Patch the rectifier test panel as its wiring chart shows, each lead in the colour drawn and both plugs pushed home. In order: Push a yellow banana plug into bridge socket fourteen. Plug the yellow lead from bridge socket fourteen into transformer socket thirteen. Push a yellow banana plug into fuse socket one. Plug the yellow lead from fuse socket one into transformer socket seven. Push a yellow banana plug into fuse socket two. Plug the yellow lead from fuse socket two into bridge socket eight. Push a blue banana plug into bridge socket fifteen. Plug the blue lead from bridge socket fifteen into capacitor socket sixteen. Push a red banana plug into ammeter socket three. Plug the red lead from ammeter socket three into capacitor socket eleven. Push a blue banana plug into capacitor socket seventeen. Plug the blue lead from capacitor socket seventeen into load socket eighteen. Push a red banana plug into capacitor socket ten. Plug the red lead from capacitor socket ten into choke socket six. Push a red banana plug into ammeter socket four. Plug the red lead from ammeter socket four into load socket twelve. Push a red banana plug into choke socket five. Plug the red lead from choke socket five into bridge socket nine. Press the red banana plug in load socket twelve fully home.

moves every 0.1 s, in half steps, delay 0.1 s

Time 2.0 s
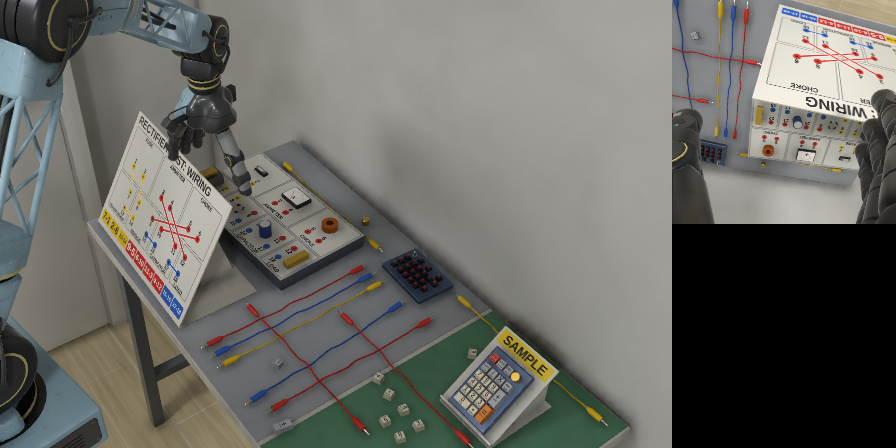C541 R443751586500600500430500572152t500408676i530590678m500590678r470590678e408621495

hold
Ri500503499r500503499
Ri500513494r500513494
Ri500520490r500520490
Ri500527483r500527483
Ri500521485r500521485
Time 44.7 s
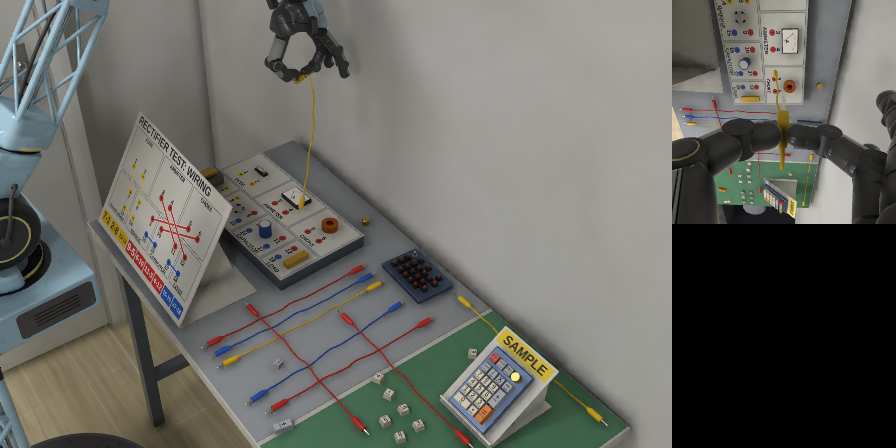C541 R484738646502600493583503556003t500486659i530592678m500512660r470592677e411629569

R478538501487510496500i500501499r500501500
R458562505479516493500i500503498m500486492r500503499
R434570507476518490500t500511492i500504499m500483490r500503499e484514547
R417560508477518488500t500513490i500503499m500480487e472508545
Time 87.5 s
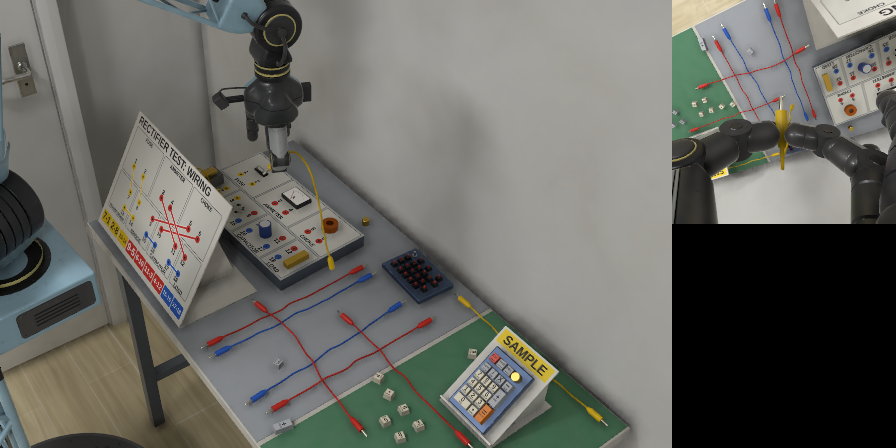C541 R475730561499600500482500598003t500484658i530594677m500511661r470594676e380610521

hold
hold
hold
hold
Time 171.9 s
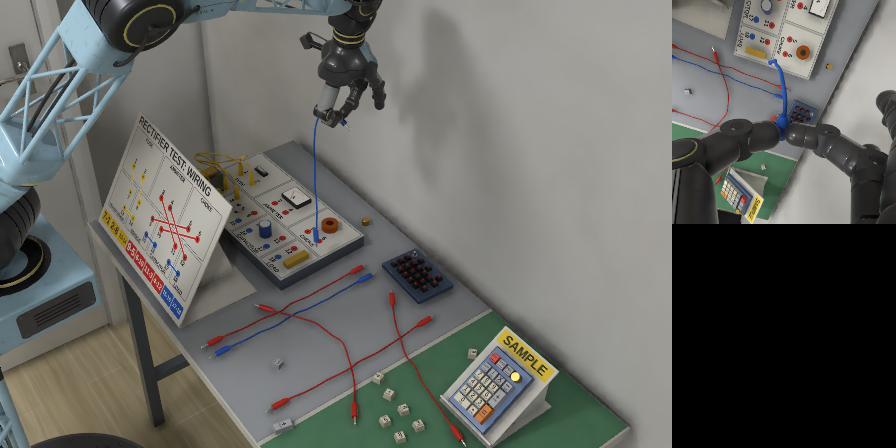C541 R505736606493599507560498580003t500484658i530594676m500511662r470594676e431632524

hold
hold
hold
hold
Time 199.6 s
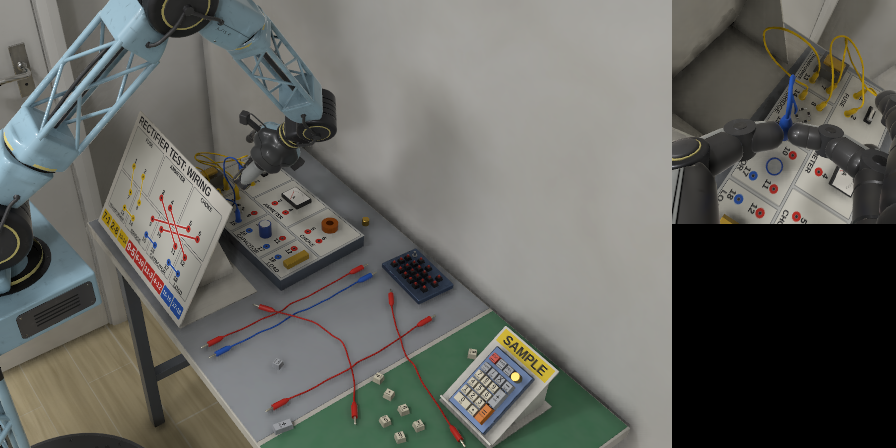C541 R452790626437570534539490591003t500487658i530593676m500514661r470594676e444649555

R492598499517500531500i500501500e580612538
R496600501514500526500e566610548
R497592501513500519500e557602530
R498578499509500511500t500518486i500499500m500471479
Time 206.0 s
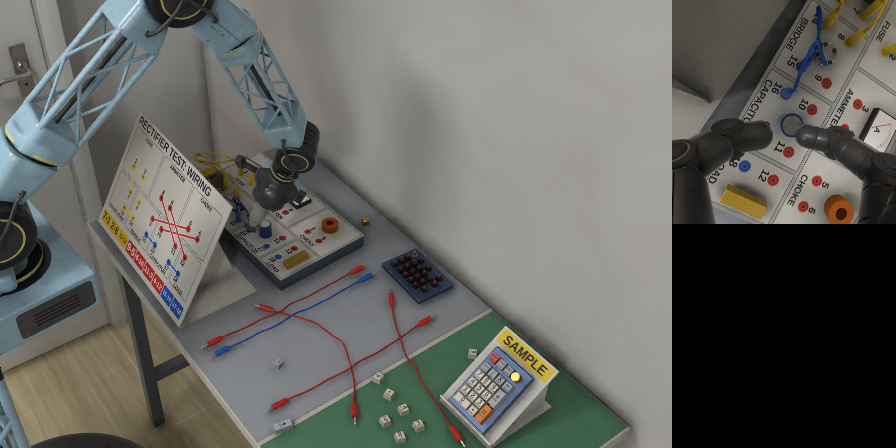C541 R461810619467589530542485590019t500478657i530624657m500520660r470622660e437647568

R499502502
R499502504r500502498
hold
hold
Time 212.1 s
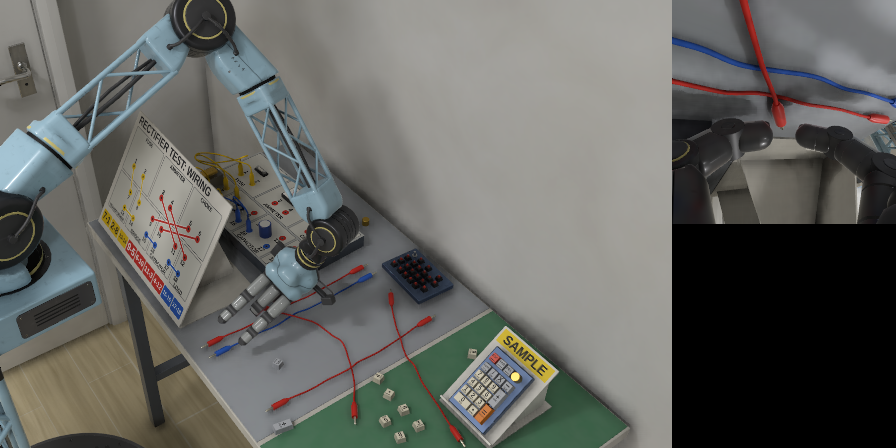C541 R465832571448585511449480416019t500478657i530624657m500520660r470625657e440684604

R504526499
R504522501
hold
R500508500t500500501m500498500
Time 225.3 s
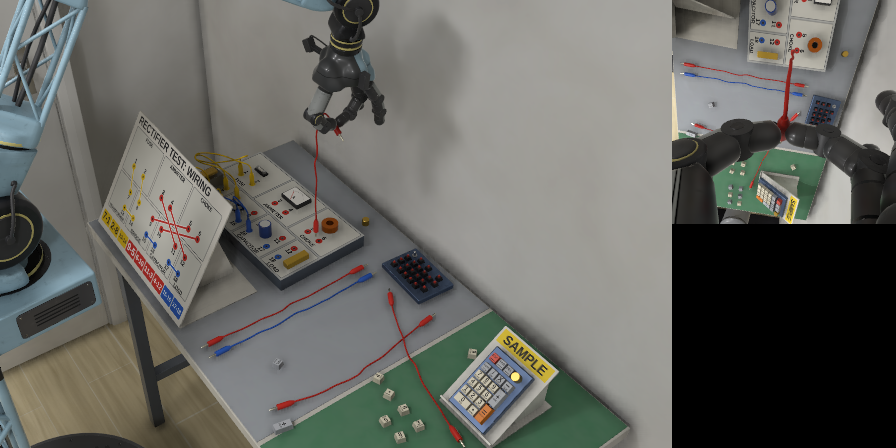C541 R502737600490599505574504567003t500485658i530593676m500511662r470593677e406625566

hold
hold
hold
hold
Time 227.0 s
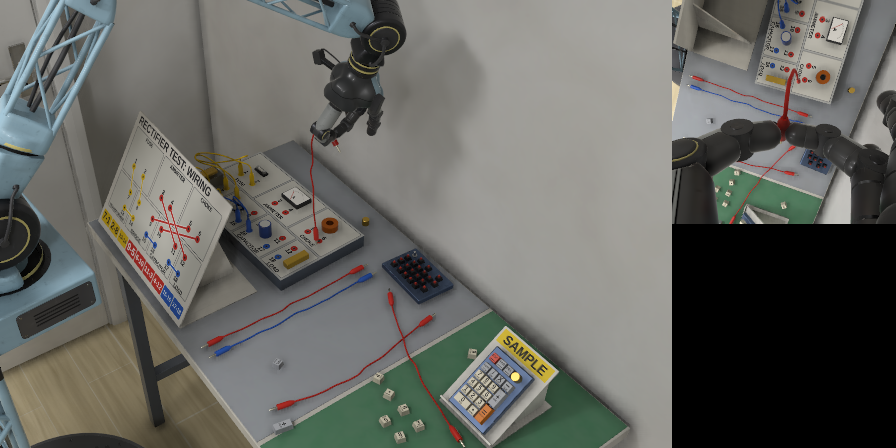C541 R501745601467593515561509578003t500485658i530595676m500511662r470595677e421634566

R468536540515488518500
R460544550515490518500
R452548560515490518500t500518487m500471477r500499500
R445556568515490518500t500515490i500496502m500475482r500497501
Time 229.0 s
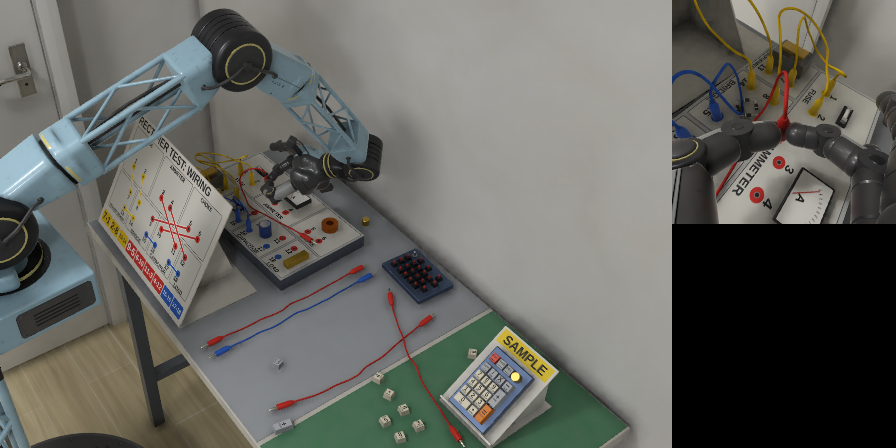C541 R464815651421550535534488593003t500485658i530594676m500511662r470594676e457692587

Rt500510493m500482488
Rt500509494i500498501m500484489r500498501
Ri500502499r500502499
hold
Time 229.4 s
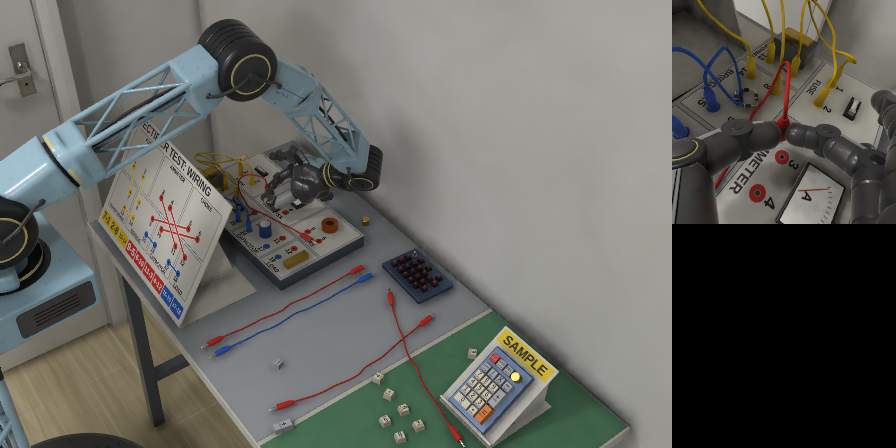C541 R464818651421551536534488593003t500485658i530590678m500511662r470590678e458693587

R504500499i500503499r500503499
R511502499501500503500
R517506499501500504500e508524503
R518508498503500505500e508526503
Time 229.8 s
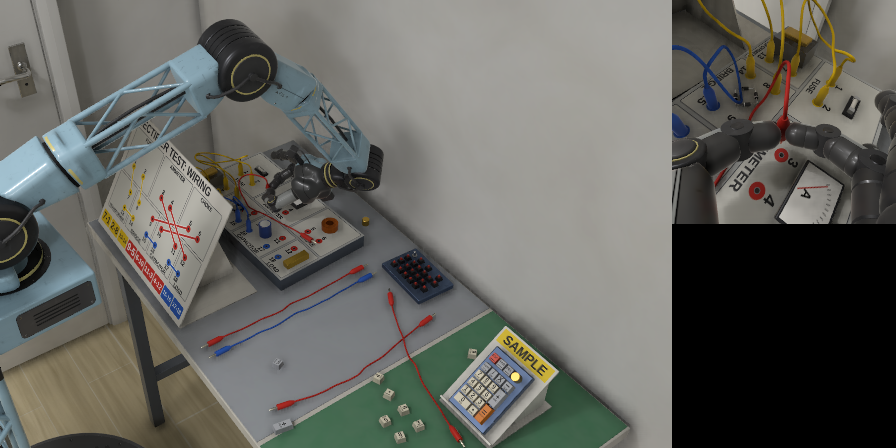C541 R465818651421550536535488593003t500485658i530594677m500511662r470594677e459695587

R513508500501500504500e508524501
R507508498e507516498
R503508499
R500508500
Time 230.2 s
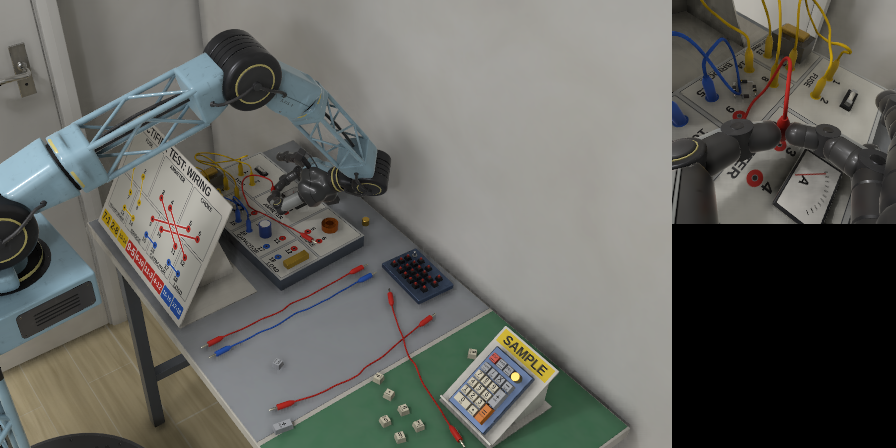C541 R468820651420548536535488593003t500485658i530594677m500511662r470594677e460698587

R497508501
R500504500
hold
hold
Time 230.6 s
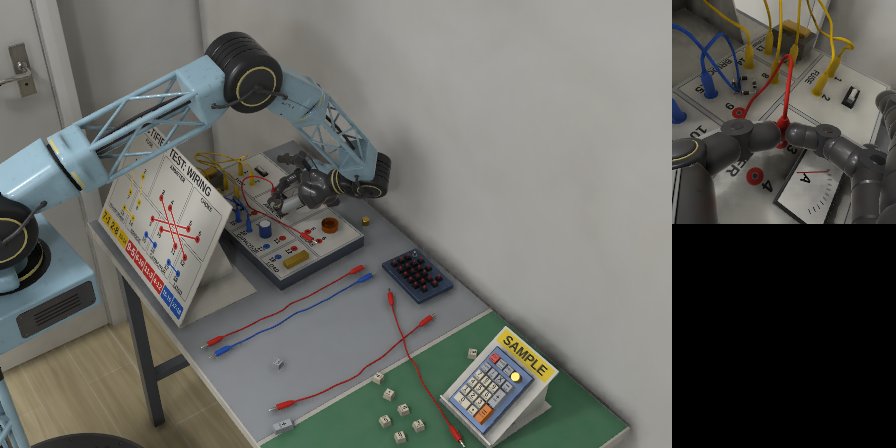C541 R467821651420548536535488593003t500485658i530594677m500511662r470594677e460699587

hold
hold
R501502503497502484500
R501506504491504470500
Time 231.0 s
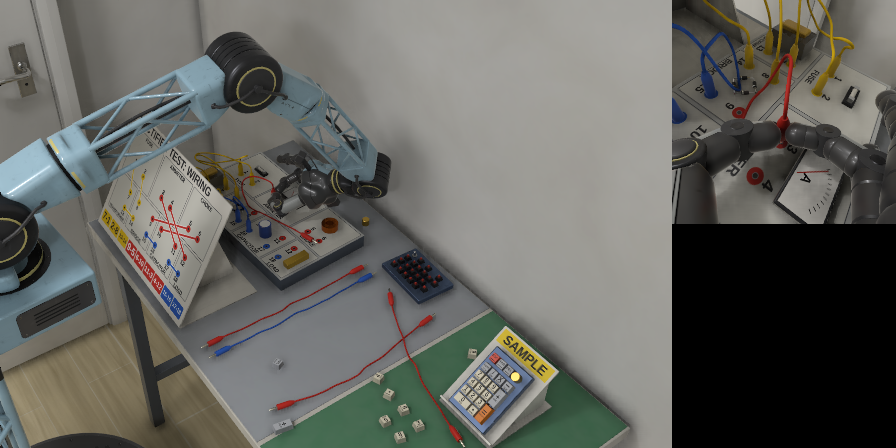C541 R467821651420548536535488593003t500485658i530594677m500511662r470594677e459698587

R499504504488506460500t500510493i500501499m500482488r500501499
R497504501486506459500t500512492m500479486
R500504500487506458500t500514491m500477483
R497502501487504458500t500516490m500474481
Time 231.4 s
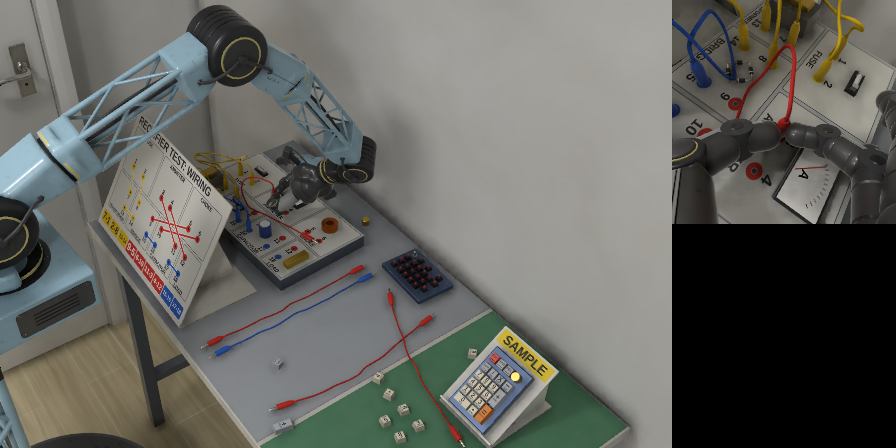C541 R468823651437569534536487593003t500485658i530594676m500511662r470594676e449681591

R497504501487504458500t500518488m500471478e430430531
R497506501487504462500t500519487m500469476
R497510501491504470500
R500516500494504479500
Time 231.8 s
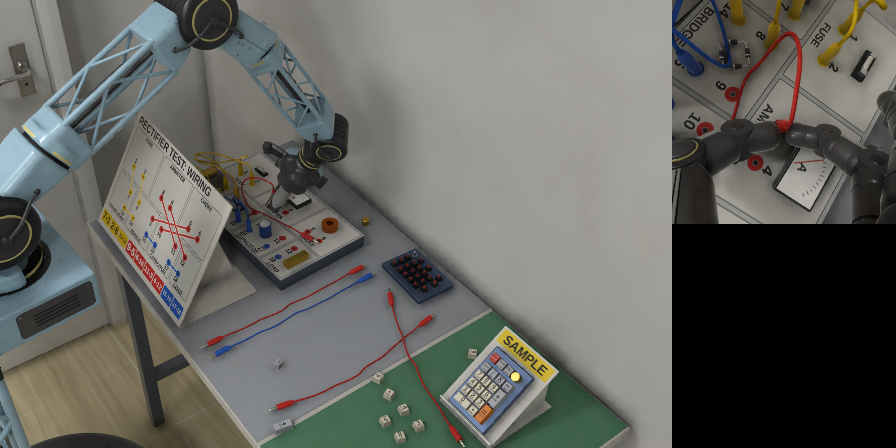C541 R468823651459586530535485593003t500485658i530595676m500512662r470595676e437669596

R500522500
R499524502497500497500
hold
hold
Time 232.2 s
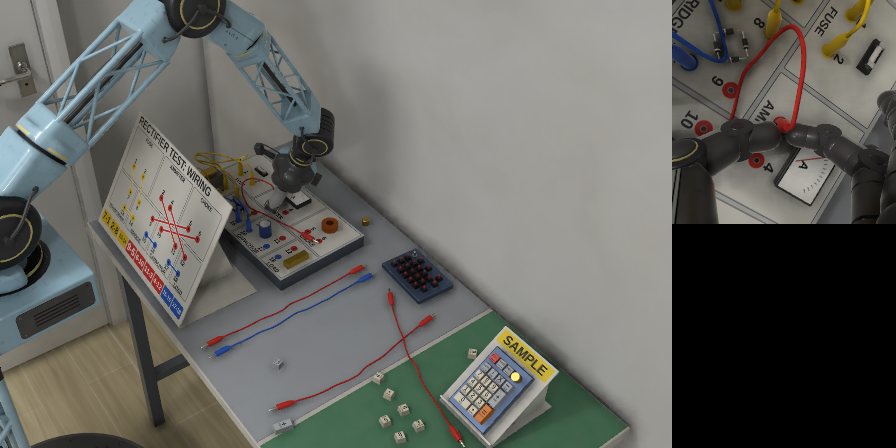C541 R468825651465589528535484592003t500485657i530595676m500512662r470595676e436669597

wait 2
R497514503t500514492m500474483
R497512503t500505497m500490495
R497510503t500499500m500499500
R497508503m500500501
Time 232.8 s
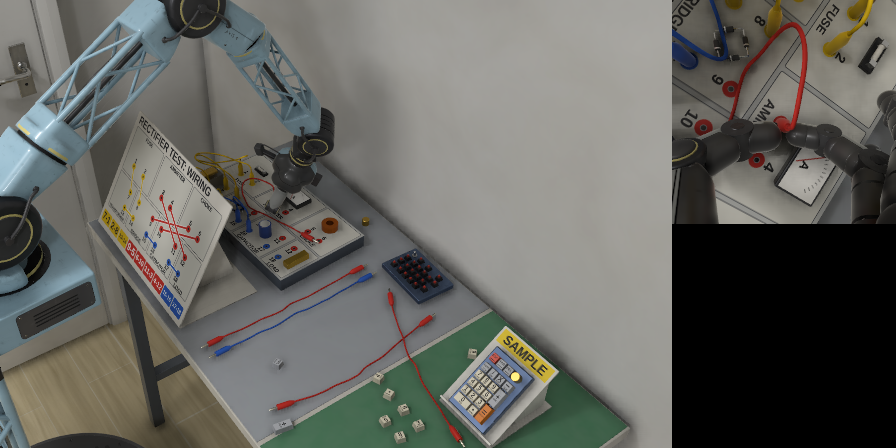C541 R468825651465589528535485592003t500485657i530595676m500512662r470595676e436669597

Rm500501500
R498498499
R506488494t500498500m500503500
R518476485t500494500i500504498m500507500r500503499
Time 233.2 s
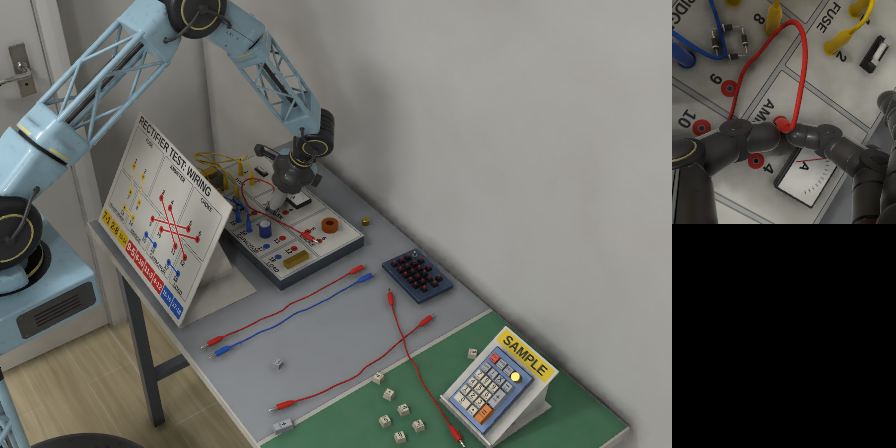C541 R468826651465589528535485592005t500484657i530595676m500513662r470595676e436668597

R526462479t500492501i500517491m500509499r500514492
R529452478t500495501i500520489m500506499r500517491e493474483
R526438479i500516490m500502499r500516490e487466483
R523432480i500513490r500513491e483462482
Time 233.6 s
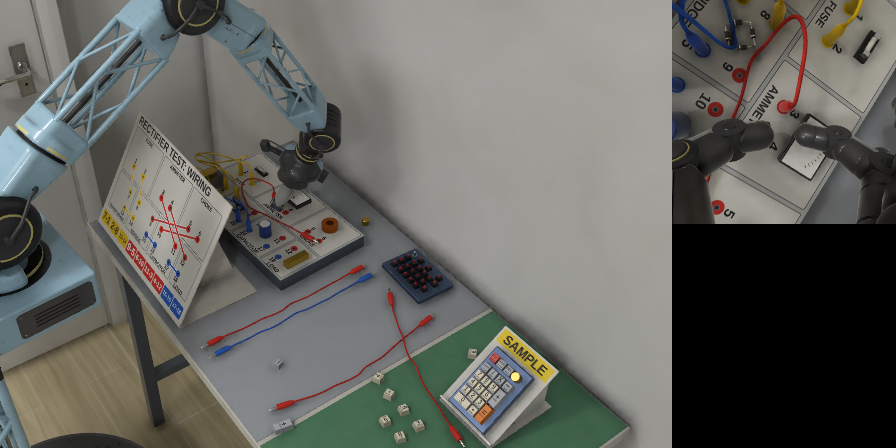C541 R473818647465589528535485592020t500478658i530612667m500521661r470610668e435663593

R515452486i500510492m500499499r500512491
R506482494i500508494
Rr500505496
Rr500502498
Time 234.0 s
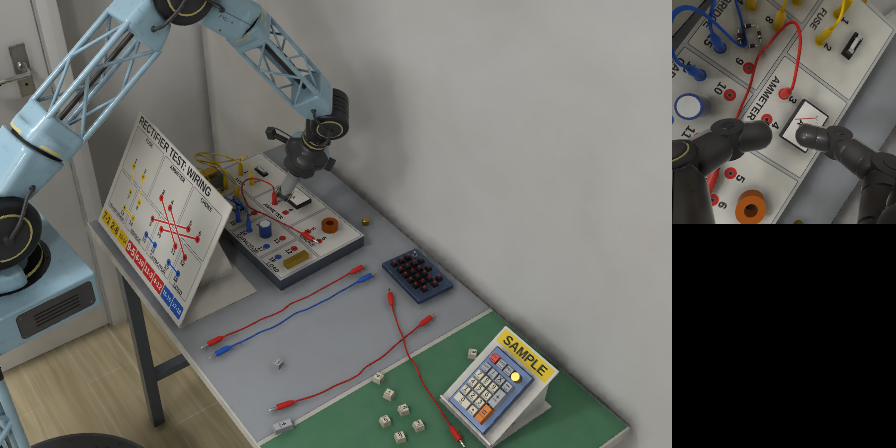C541 R476810645465589528535485593019t500477658i530624657m500520660r470623658e433660592

R500500500
R502496494496504494500
R506490483487510483500
R510484472480514472500
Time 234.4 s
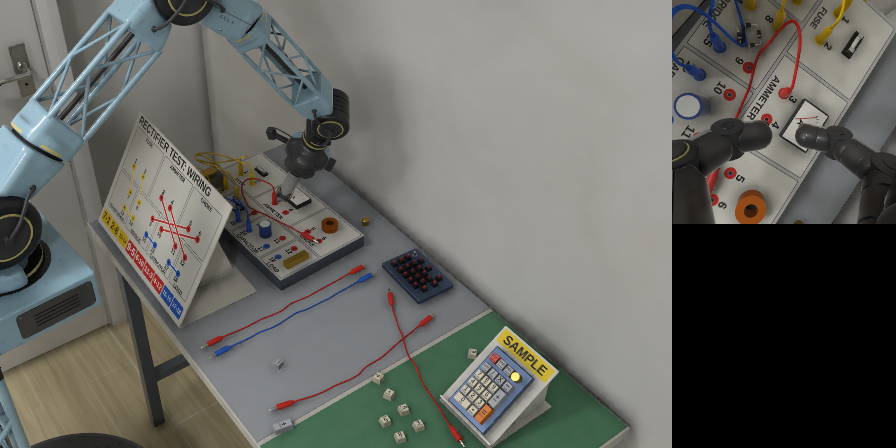C541 R476810644467591527536486592019t500477658i530625657m500520660r470624657e430657592

R508484469477516467500
R511488468477516467500
R511492466477516467500
R510494470480514470500
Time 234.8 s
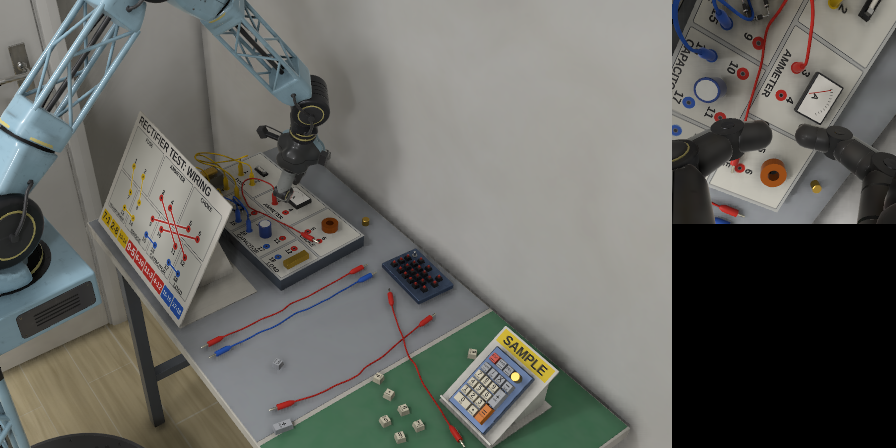C541 R479807638489598516544491589019t500477658i530625657m500520660r470624657e416650598

R505496479487510477500
R505498485491506484500
R504500489492506487500
R503502491492506487500
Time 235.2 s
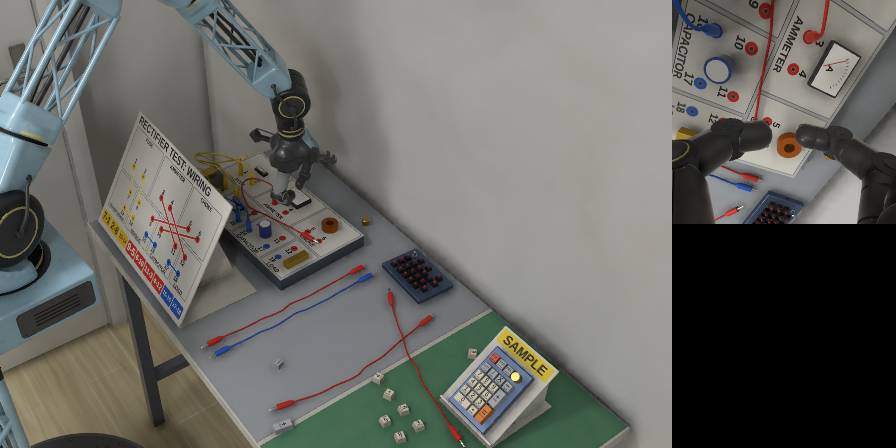C541 R481806633505600507549491587019t500477658i530625657m500520660r470624657e407648602

R501500490494506487500
R504502480491508482500
R510504472487512475500
R511510466484516467500
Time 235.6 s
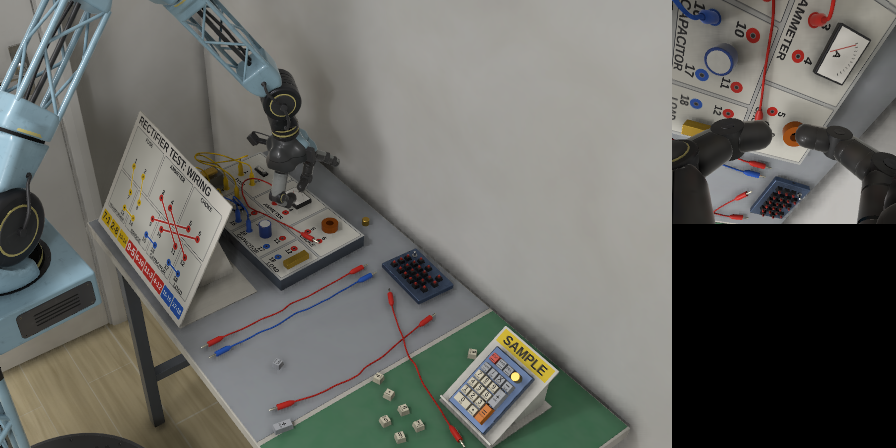C541 R482807630515599502553490585019t500477658i530625657m500520660r470624657e399649608

R512516464485516463500e408546581
R511524466485516463500e404564590
R510530472487516464500
R507538479487512468500
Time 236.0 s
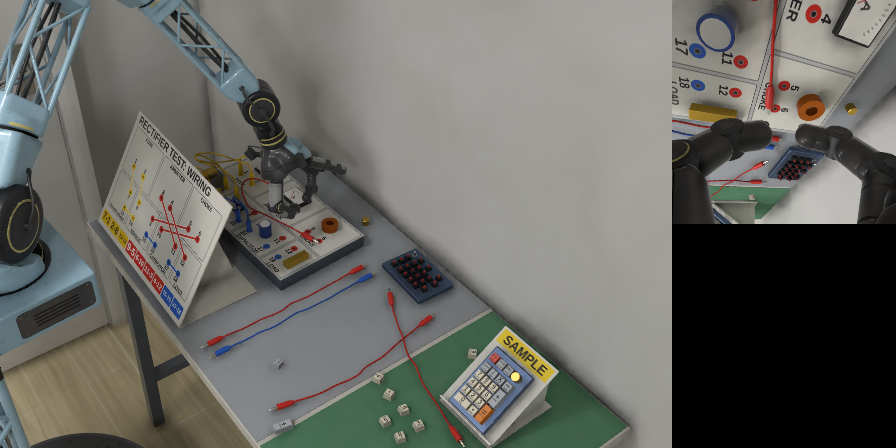C541 R485810623537593490559485579019t500477658i530625657m500520660r470624657e383659623

R506546483489508475500
R501552490493506483500
R499556496
R499546497
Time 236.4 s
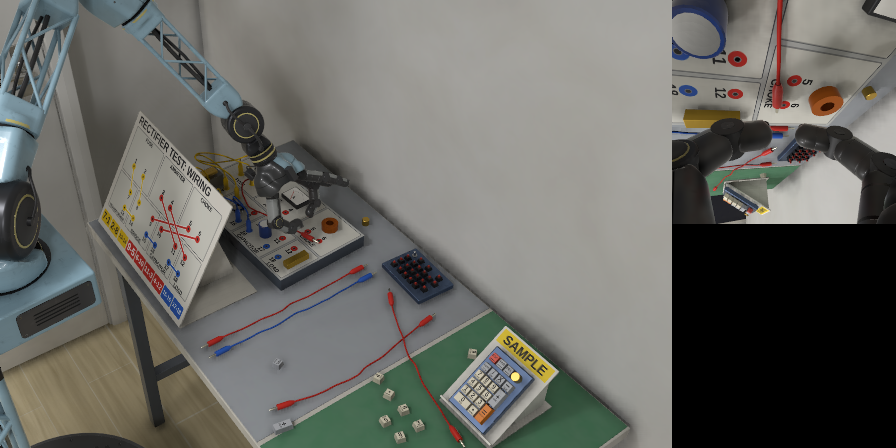C541 R486818620549585483561480576019t500477658i530625657m500520660r470624657e375674634

R501526498
hold
hold
R501500498
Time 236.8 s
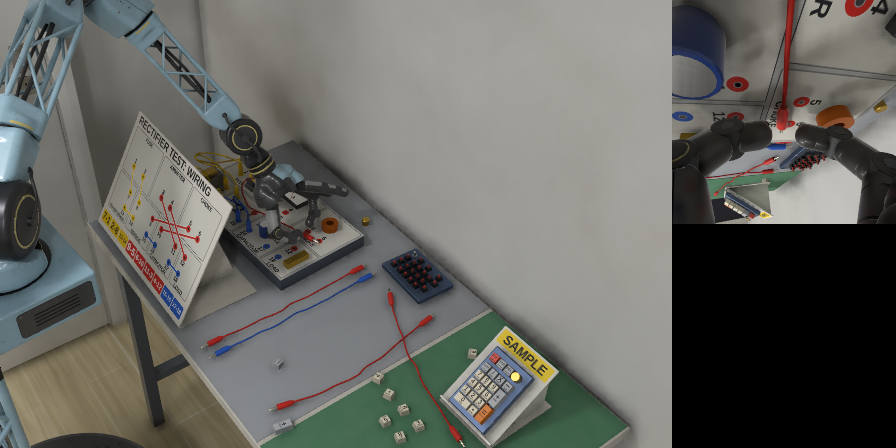C541 R486823620550585482561480577019t500477658i530625657m500520660r470624657e376676635

hold
R504510499
R506518502500502500500
R506524502
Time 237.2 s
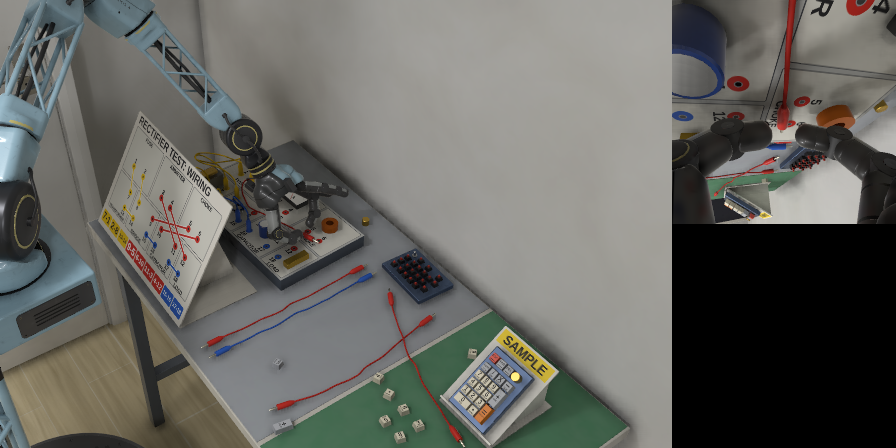C541 R487824620550585482561480577019t500477658i530625657m500520660r470624657e378678635

R502520501
R500512500
hold
R499508502t500502501m500497500
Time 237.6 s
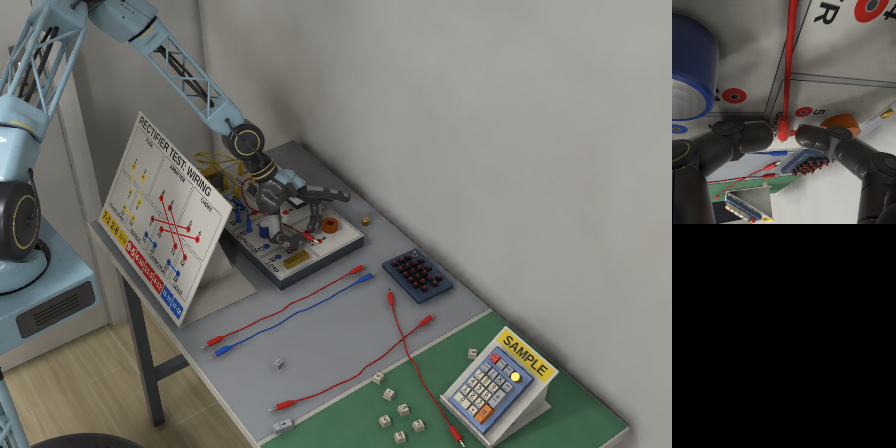C541 R487827619549585482562481576018t500479656i530625657m500520660r470624657e378679636

Rt500503501m500495500
R499508504m500495500
R501508504t500503502m500495500
Rm500495500
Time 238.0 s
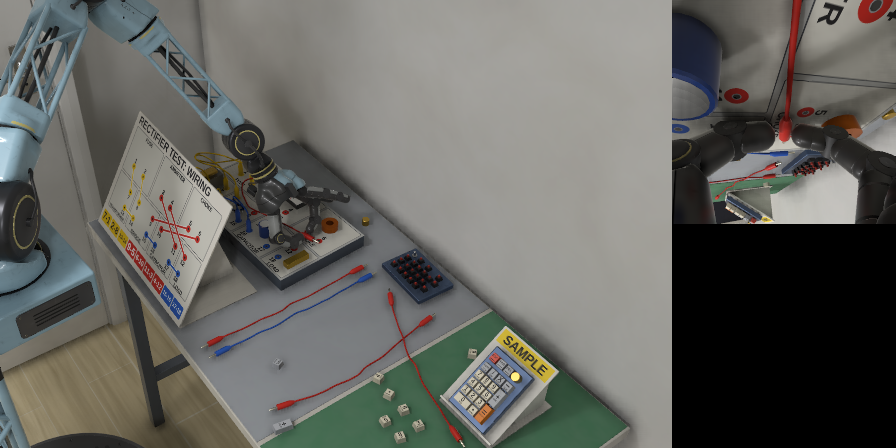C541 R487827619549585481562481576012t500480656i530625657m500516660r470624657e378679636

Rt500503501m500495500
Rt500503501m500495500
Rt500504501m500501500
hold
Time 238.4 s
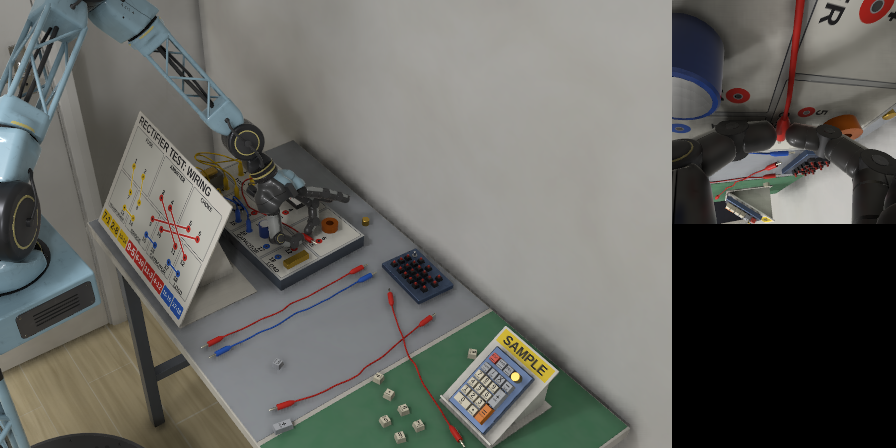C541 R487827619549585481562481576005t500482657i530625657m500510660r470624657e378679636

Rt500504501
Rt500504501
Rt500504501
Rt500504501
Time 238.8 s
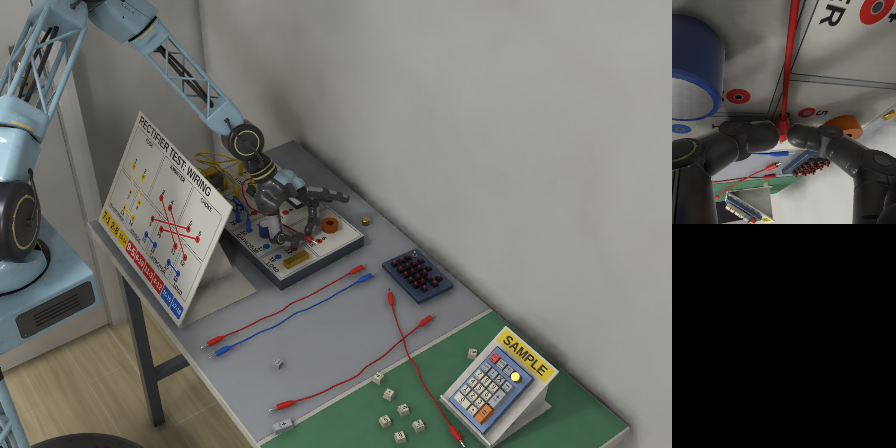C541 R487827619549585481562481576005t500484657i530625657m500513660r470624657e378679636

Rt500499500m500499499
Rt500505497i500498502m500487493r500497503
Rt500512492i500495505m500477485r500493506
R503506503t500518489i500491507m500471479r500493506
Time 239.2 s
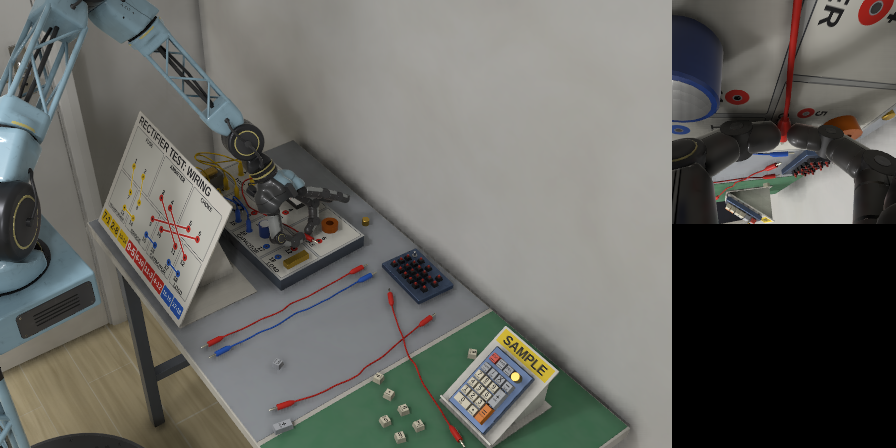C541 R487827619549585482562481576004t500484657i530623658m500512659r470623658e378679636

Ri500492507m500472480r500492506
Ri500492506r500492506
R503504503i500492506r500492506
Ri500492505r500492505
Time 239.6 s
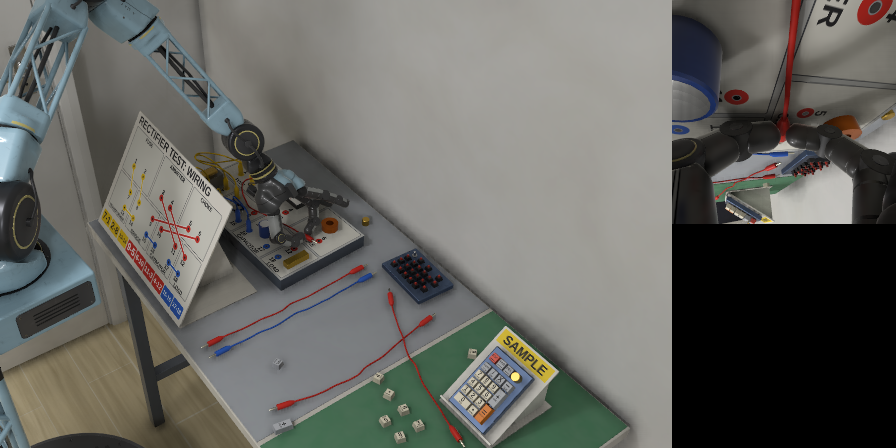C541 R487827619549585482562481576004t500485657i530613666m500512660r470613666e378679636

R503502503i500493505r500492505
R501498503t500519488i500494503r500492505
R501492503i500496502r500492505
R502480501t500517488i500499501m500474481
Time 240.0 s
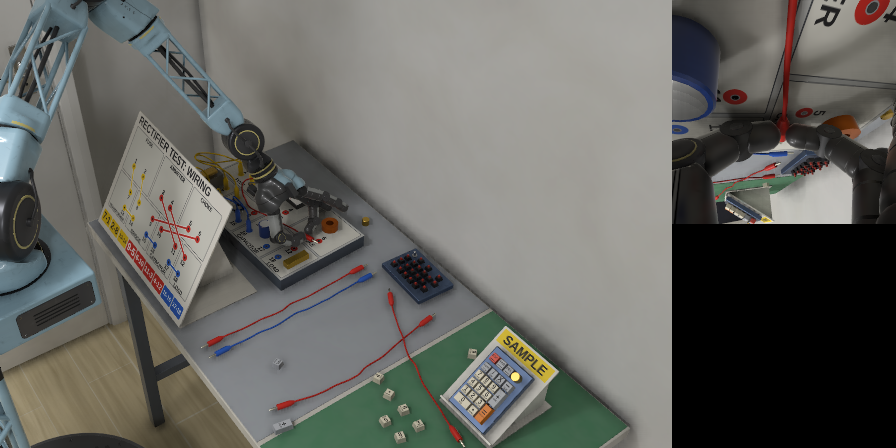C541 R487827620549585482562481576003t500485658i530604672m500512660r470604672e378679636

R501464498t500514491i500494503m500478485r500495502
R500466500t500511493m500483489r500495502
R500480500t500508495i500501499m500487492
Ri500509495r500497501
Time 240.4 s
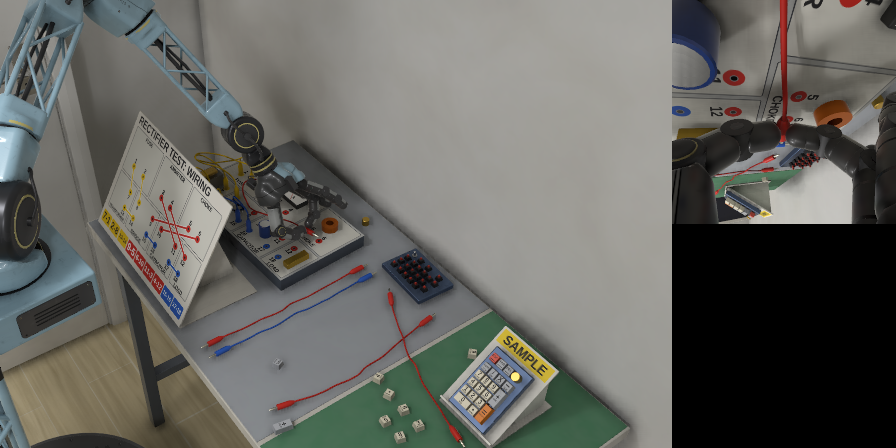C541 R487821620549585482562480576003t500485658i530595678m500512660r470596676e376675634

Ri500512493
hold
R498496499
R496476501504496512500e523456470
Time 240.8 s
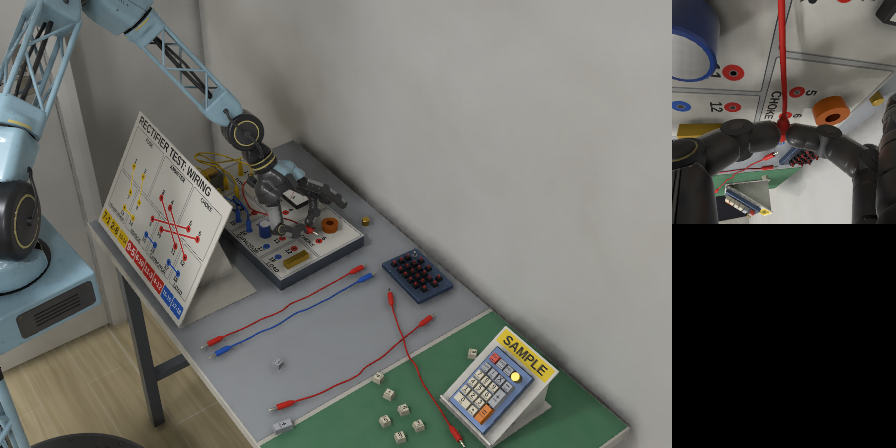C541 R487821620549585482562480576003t500485658i530603673m500512660r470594677e376675634

R491450501507492523500e549412436
R488430498510490533500t500510494i500504497m500485492e566388410
R483426501511490535500t500512492m500483489r500501499
R477424505513490538500t500514491m500478486
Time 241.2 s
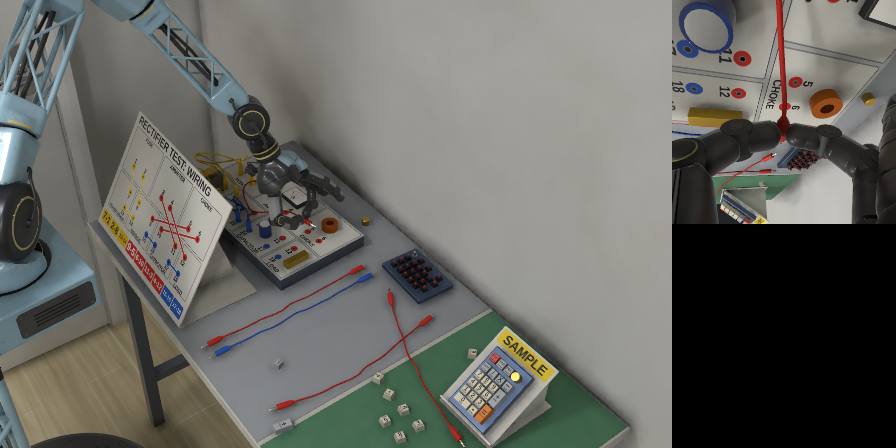C541 R485811620536592488560486579003t500485658i530603673m500512660r470594677e386656620

R473422504514488539500t500516489m500476483
R470418502514488539500t500518488m500473481
R465418503516488539500t500519487m500472480
R465420505516488539500t500520486m500470479e532446416
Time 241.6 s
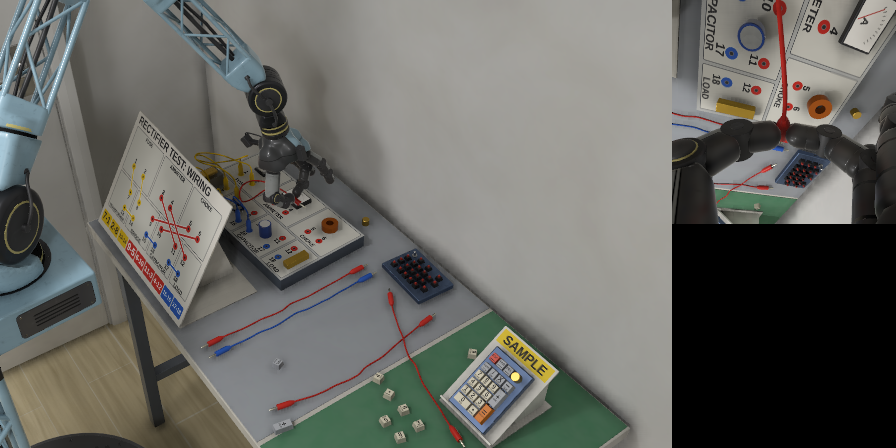C541 R478796621513599499556493582003t500485658i530602674m500512660r470595676e394640600

R465422505516488539500e531458426
R467434504518488540500e536474438
R474454502519490538500
R486478497518492534500
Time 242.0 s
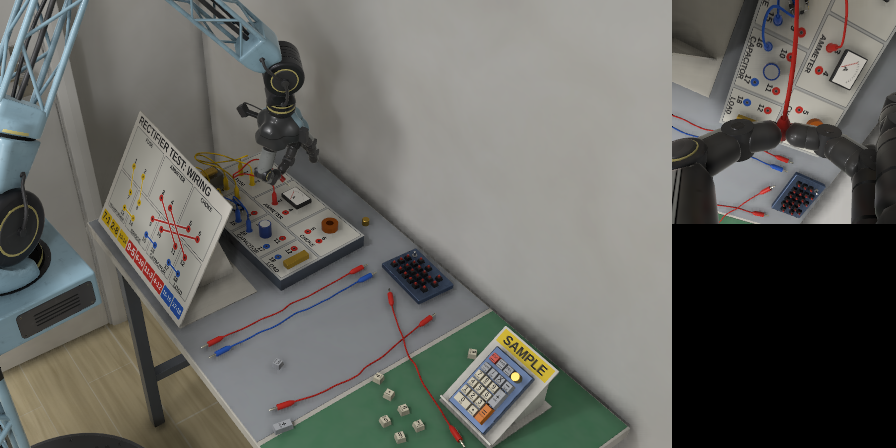C541 R470782623488599511550497586003t500485658i530602674m500512661r470595676e400634588

R494496498513494525500
R496506499511496518500
R498510499508498513500
R501510496508498513500t500517488i500505497m500474482r500498501
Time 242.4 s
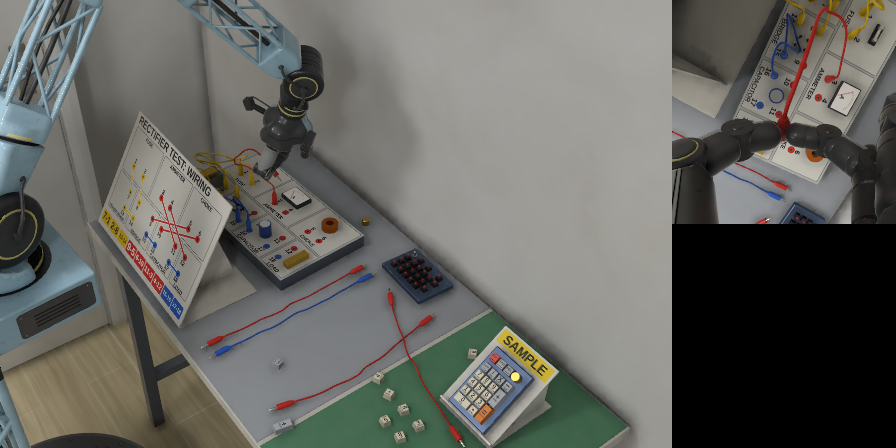C541 R469781623472594518547497588003t500485658i530602674m500512661r470595676e408636585

R501512496508496513500t500514491i500503498m500479487r500494503
R501518496511496516500t500511493m500484490
R504528495517494525500t500510493i500503498m500485491r500498501
R507540492521494530500t500511493i500505497m500484490r500502499
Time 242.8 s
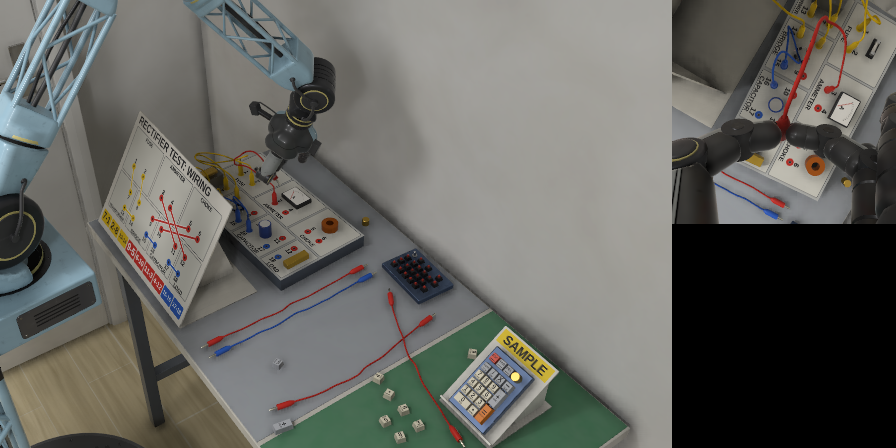C541 R469784622463590523545496589003t500485658i530601675m500512661r470590678e418641584

R507546492525494534500t500513492i500506496m500481488r500504498
R504550493524494535500t500515490i500506496m500478485
R503556492524496535500t500517489m500475483e602590490
R505568491524498535500t500518487m500473480r500501500e601602489
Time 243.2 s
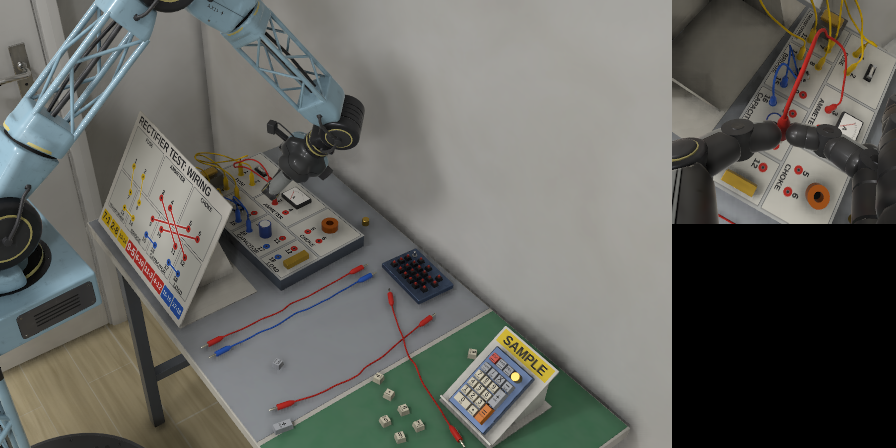C541 R469793621442574533542492590003t500485658i530603673m500512661r470593677e437656582

R504576493523500533500t500520486m500470478r500501500e597610486
R504580493520500528500e585610484
R504576495514500522500
R501570496508500513500t500518486m500471479
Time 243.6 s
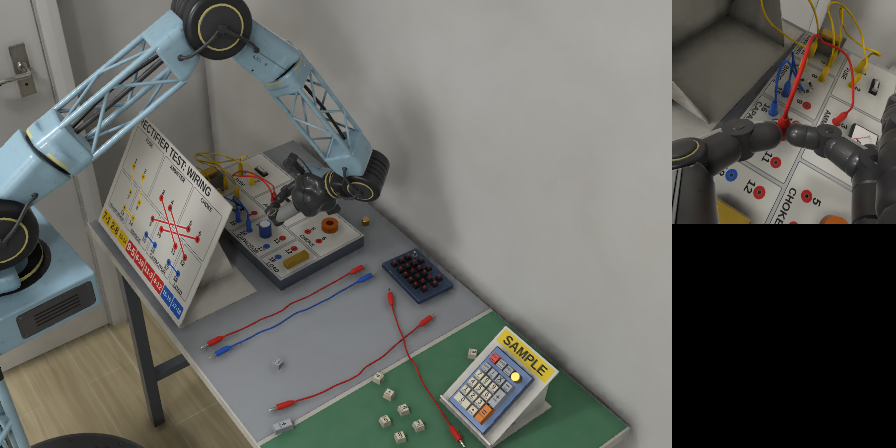C541 R470807620428555542543488589003t500486658i530603673m500512661r470594676e454677580

R498562499t500517488i500504497m500474482r500499500
R498548499502502501500t500513491i500502499m500479486r500495502
Rt500511493m500483490
R500504500t500510493i500504497m500485491r500499500
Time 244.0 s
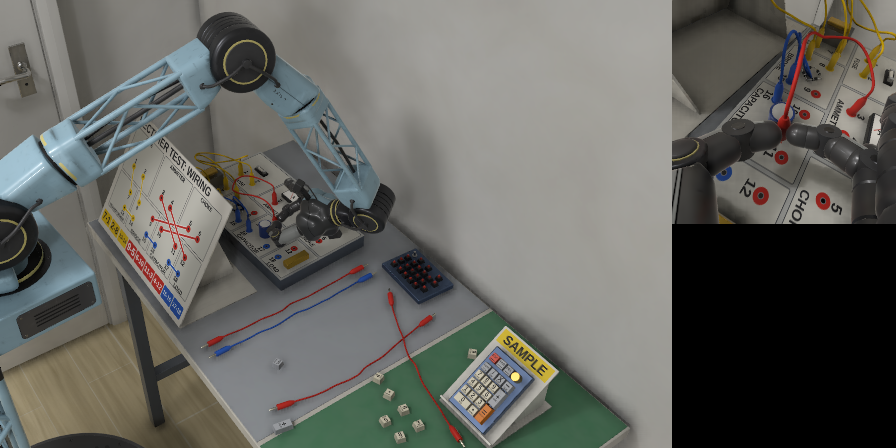C541 R470818620426551544544488589003t500486658i530603674m500512661r470592677e459686579

R500498500r500502499
Ri500503498r500503499
R499500502
hold
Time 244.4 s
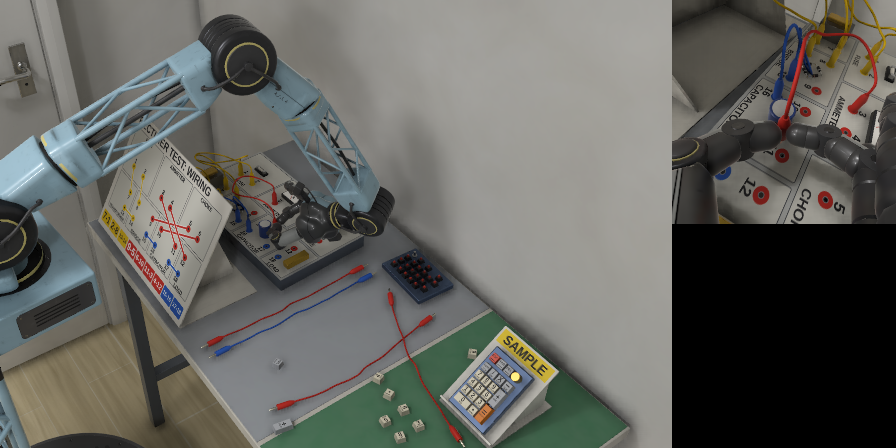C541 R470818620426551544544488589003t500486658i530602674m500512662r470593677e459686579

R506502500502500501500
R514506496503500503500
R518508496503500503500
R514508496503500503500
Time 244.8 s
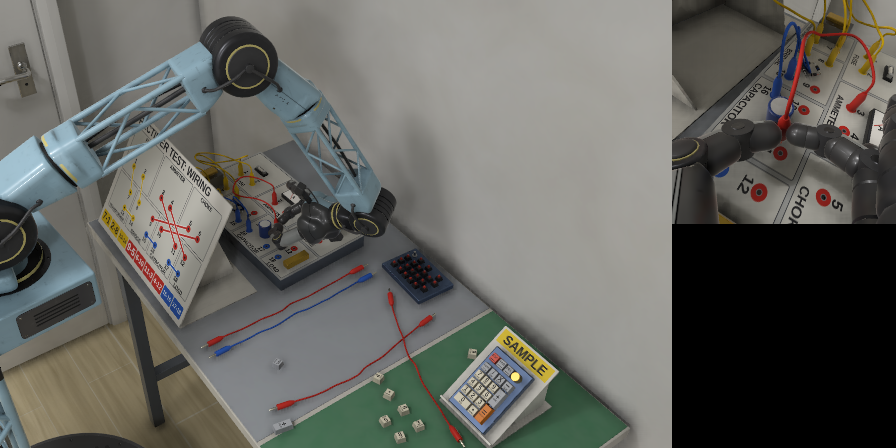C541 R471819620425550544544487589003t500486658i530604673m500512662r470593677e461688578

R509508499
R503510499
R503510499
R501510498
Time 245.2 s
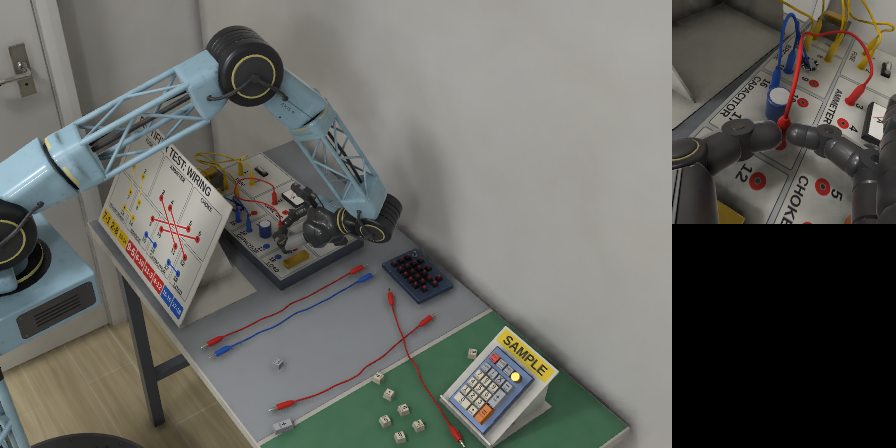C541 R473821619425548545544487589003t500486658i530604673m500512662r470593677e462691578

hold
hold
Ri500504497m500483489r500501499
hold
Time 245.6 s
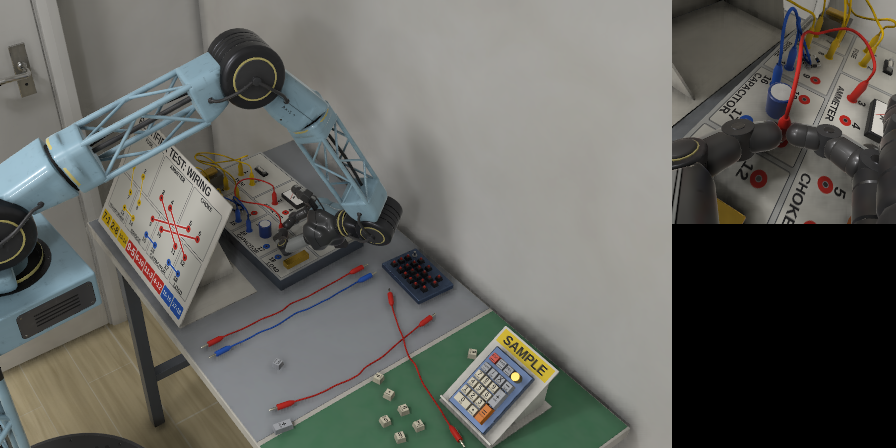C541 R473822619425548545544486589003t500486658i530604673m500512662r470593677e462692578

Rm500484490
R499502502496502492500e489486513
R501506504491504478500
R501506504486504466500m500483489
